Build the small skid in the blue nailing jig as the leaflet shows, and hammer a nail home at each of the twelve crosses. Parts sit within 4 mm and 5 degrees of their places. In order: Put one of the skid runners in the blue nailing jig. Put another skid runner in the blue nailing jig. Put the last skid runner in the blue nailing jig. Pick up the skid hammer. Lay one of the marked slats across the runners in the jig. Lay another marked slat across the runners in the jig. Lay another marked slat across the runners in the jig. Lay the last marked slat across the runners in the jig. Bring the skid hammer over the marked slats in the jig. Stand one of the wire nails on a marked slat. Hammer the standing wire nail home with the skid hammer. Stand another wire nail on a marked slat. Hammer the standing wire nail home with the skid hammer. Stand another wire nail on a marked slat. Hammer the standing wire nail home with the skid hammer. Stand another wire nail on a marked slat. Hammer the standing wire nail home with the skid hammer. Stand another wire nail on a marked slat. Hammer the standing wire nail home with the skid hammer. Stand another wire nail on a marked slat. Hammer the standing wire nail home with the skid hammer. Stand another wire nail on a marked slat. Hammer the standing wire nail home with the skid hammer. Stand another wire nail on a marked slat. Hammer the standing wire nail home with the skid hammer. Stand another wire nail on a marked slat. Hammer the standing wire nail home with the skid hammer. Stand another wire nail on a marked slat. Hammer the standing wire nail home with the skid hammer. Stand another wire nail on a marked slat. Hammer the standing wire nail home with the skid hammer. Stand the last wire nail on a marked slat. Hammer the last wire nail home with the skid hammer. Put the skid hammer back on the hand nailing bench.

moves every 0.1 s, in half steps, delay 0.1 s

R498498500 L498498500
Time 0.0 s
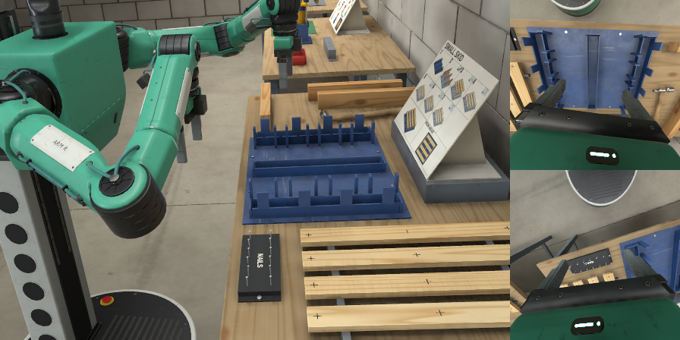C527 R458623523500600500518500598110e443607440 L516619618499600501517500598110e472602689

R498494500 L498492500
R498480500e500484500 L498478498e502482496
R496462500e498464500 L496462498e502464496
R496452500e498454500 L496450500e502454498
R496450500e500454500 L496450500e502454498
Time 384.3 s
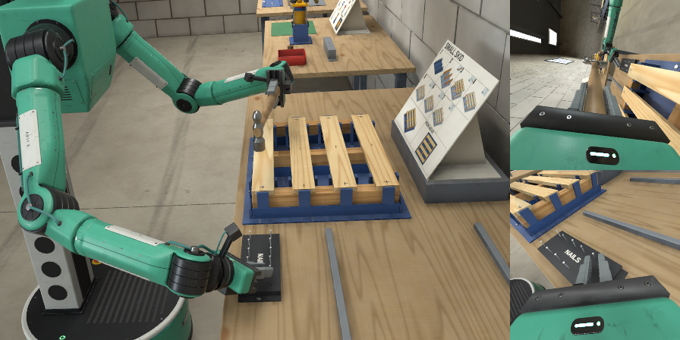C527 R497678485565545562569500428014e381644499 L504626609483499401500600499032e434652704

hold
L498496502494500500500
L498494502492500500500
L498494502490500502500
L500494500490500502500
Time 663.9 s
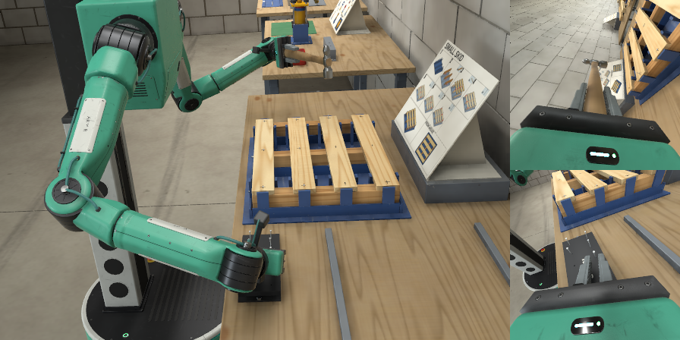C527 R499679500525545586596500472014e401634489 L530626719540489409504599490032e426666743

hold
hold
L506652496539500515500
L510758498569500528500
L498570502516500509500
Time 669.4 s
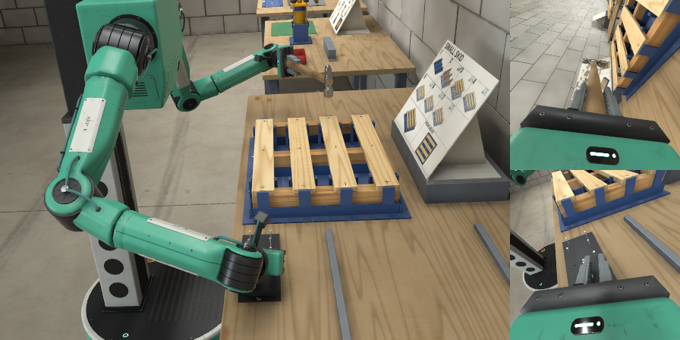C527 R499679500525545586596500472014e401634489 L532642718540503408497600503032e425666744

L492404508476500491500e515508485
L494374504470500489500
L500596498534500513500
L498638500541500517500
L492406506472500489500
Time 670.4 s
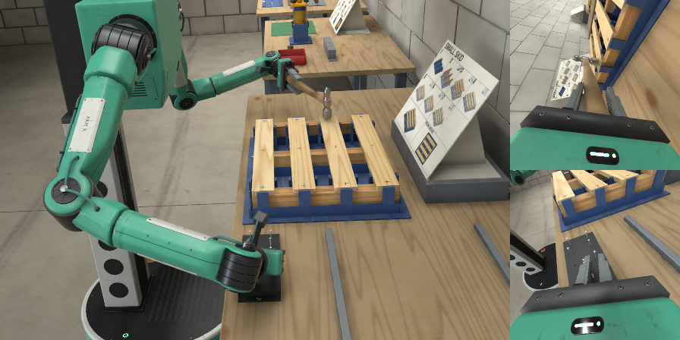C527 R499679501525545586596500472014e401634489 L531653718539513409494599511037e422665746

L490362502467502485500
L492458502
hold
hold
L498498500494500498500
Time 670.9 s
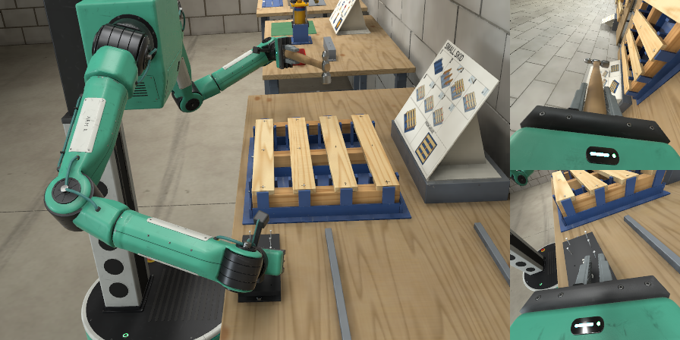C527 R499679501525545586596500472014e401634489 L531629719539492408502600492032e427666743

L498496500490500496500
L500496500
L504520502500498498500
L510652500540498513500
L506742500567500526500
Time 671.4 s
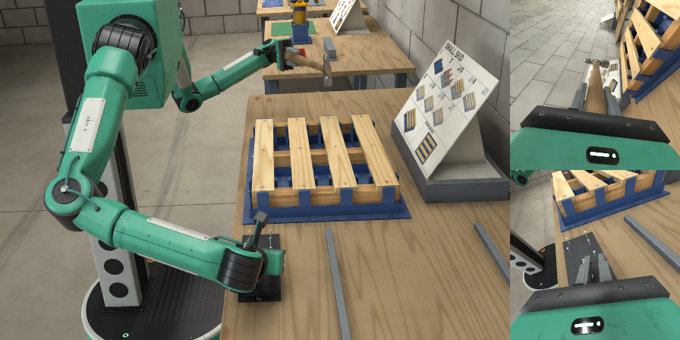C527 R499679501525545586596500472014e401634489 L532634719540496408501600497032e426666743

L496552502512500506500
L492346502457500485500
L498468498504500502500
L500662498555500520500
L494552504514500508500
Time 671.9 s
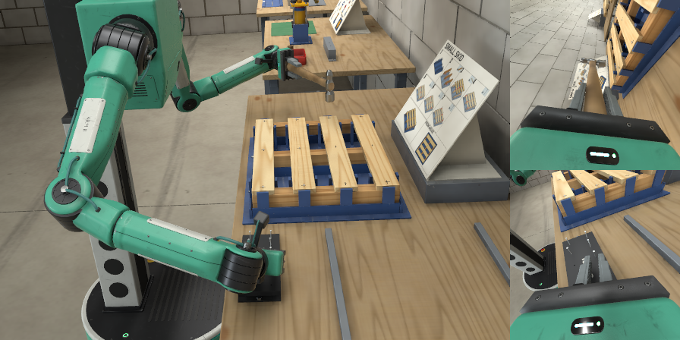C527 R499679500525545586596500472014e401634489 L532650718540510409496599509033e425666743

L490344508457502483500
L498468500498500500500e506496508
L500660498551500520500e481484531
L494550504512500508500e492498506
L490322508449500480500e531512473
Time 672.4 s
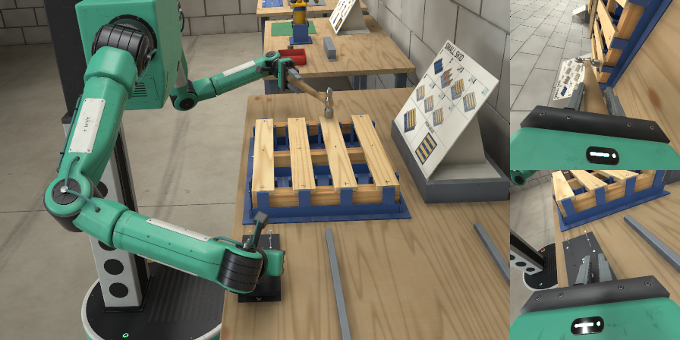C527 R499679501525545586596500472014e401634489 L532657718539516409494599515044e422665745

L490314506453500480500e535508479
L490418502e518502491
Le504502496
L498498504496500498500e506502496
Le506502494
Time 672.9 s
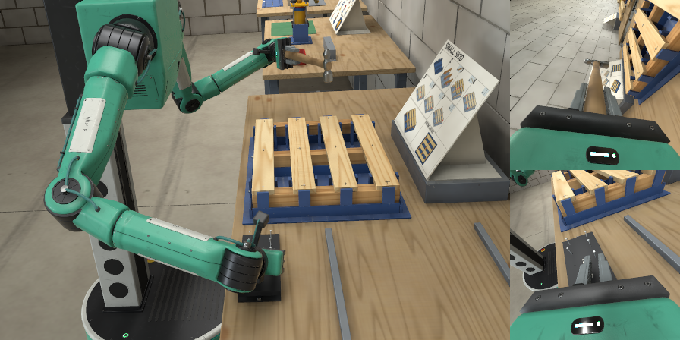C527 R499679501525545586596500472014e401634489 L531629719540490409504599490032e427667742

Le506502494
L496496500e504504492
L494496498e504506490
L496520498500500500500e498502494
L504650496539500517500e475490519
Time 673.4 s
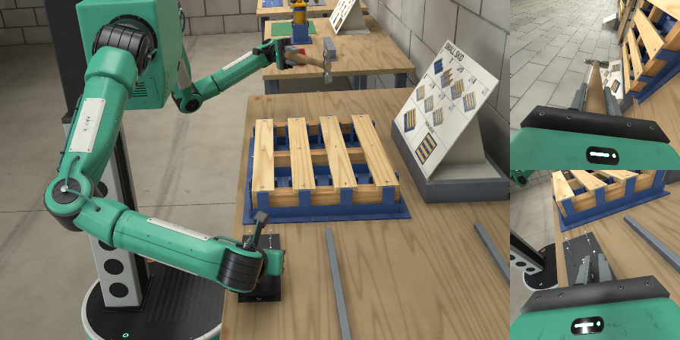C527 R499679501525545586596500472014e401634489 L530629719539490409504600491032e426667742

L506742500567500528500e467482533
L496552504512500506500e492498504
L490348506464500487500e523510481
L498468502510500504500e504492514
L502660500557500522500
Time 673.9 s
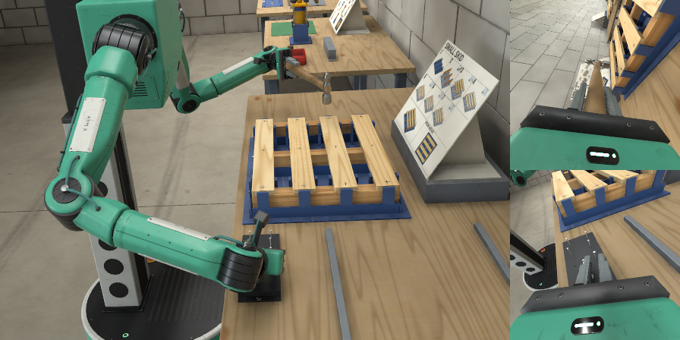C527 R499679501525545586596500472014e401634489 L531638719539499408501600499034e424667742

L496548504514500508500
L490346508457500483500
L496470502500500500500
L500662500553500522500
L494548504510500508500
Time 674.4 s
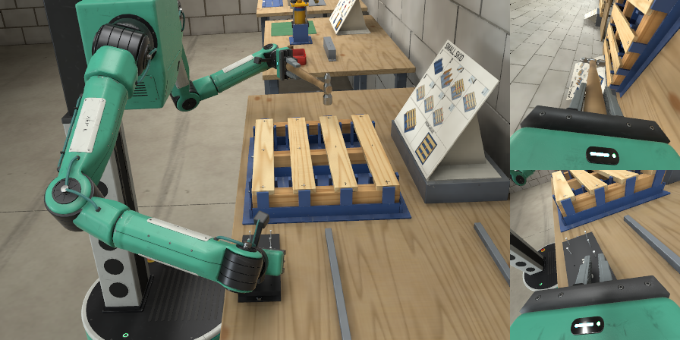C527 R499679500525545586596500472014e401634489 L531650719539513409495599512033e424666744

L490320508449500480500
L490314504455500482500
L490418500482502491500
L494492502
L498496504
